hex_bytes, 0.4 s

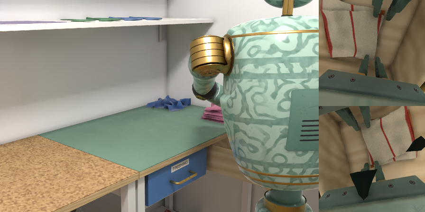R 503 608 1504, -18 96 -23, -76 1 64, 16. L 432 606 1418, 1 100 -1, 76 -1 -65, 19. Base. Camera 1312, 0 24 97, 100 0 0

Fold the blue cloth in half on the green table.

83B7C27478FB7BE85CD0D7FF84873E7067F57F5D43800800800
